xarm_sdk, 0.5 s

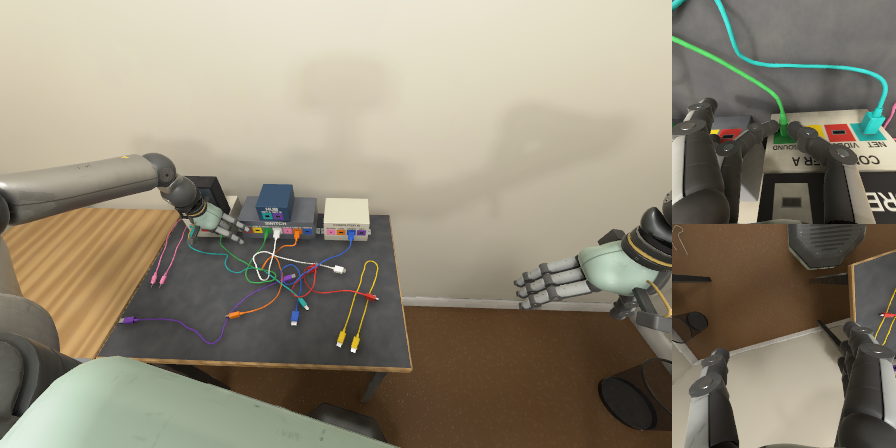R 424 -329 276, 0 0 -100, 0 100 0, 126, tips 0 -75 145, 23 74 147, 0 74 147, -23 74 147. L 554 525 58, 25 1 -97, -6 100 0, 9, tips 0 13 144, 23 -80 144, 0 -14 146, -23 -85 143. Base. Camera 131 21 700, 64 17 -75, 25 -97 0
right.set_servo_cartesian([424.1, -329.2, 275.8, -179.9, -0.1, 180.0])
right.set_gripper_position(850)
right.move_thumb(0.0, -75.3, 145.1)
right.move_index(23.0, 73.7, 146.7)
right.move_middle(0.0, 73.7, 146.7)
right.move_ring(-23.0, 73.7, 146.7)
left.set_servo_cartesian([554.4, 525.1, 57.6, -179.8, 14.5, -176.6])
left.set_gripper_position(59)
left.move_thumb(0.0, 12.9, 143.6)
left.move_index(23.0, -80.5, 144.0)
left.move_middle(0.0, -13.5, 146.4)
left.move_ring(-23.0, -84.5, 142.8)
base.move(0.0, 0.0, 0.0)

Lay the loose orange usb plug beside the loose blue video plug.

right.set_servo_cartesian([423.7, -329.5, 275.8, -179.9, -0.1, 180.0])
right.move_index(23.0, 73.6, 146.8)
right.move_middle(0.0, 73.6, 146.8)
right.move_ring(-23.0, 73.6, 146.8)
left.set_servo_cartesian([484.2, 475.5, 99.7, -179.8, 12.1, -194.7])
left.set_gripper_position(133)
left.move_thumb(0.0, 18.8, 144.4)
left.move_index(23.0, -97.1, 133.9)
left.move_middle(0.0, -18.2, 146.6)
left.move_ring(-23.0, -96.8, 134.3)
